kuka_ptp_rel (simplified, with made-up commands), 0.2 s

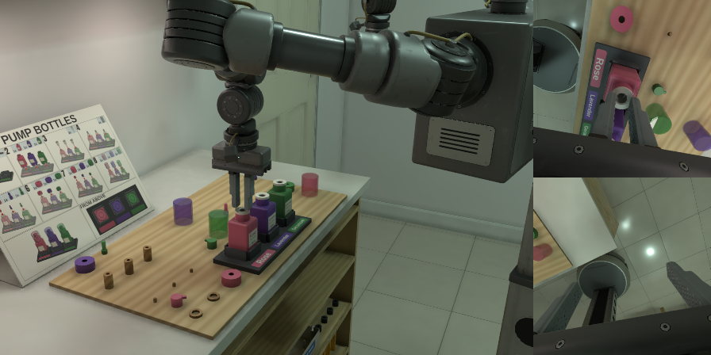R joints 130 39 -122 111 -75 27 156, 488 -311 298, 0 0 -100, 0 -100 0, 110. L joints 111 51 -122 127 -70 1 88, 417 338 139, 0 -1 -100, 96 26 0, 18. Torso joints 803. Base. Camera -285 1118 595, 59 -72 -36, -77 -63 0

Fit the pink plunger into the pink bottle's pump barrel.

R: PTP_REL {A1 -0.05, A2 0.00, A3 -0.06, A4 -0.15, A5 0.01, A6 0.00, A7 -0.15}
L: PTP_REL {A1 0.01, A2 -2.46, A3 1.00, A4 -2.40, A5 -0.10, A6 1.64, A7 0.28}
L: GRIP(22.4)
